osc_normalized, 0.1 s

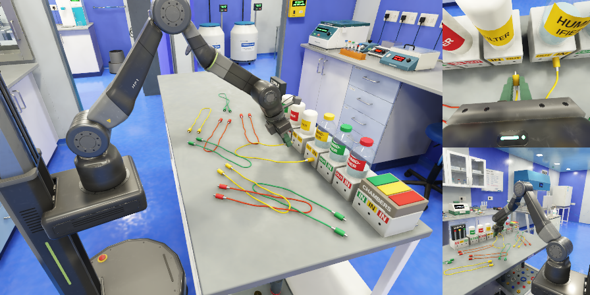R 703 -178 54, 46 -8 -88, -19 -98 0, 13. Base. Camera 125 -812 547, 37 77 -53, 90 -44 -2

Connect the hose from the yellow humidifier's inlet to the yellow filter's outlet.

[0.008, 0.003, -0.003, 0.000, 0.000, 0.000, 1.00, 0.000, 0.000, 0.000]
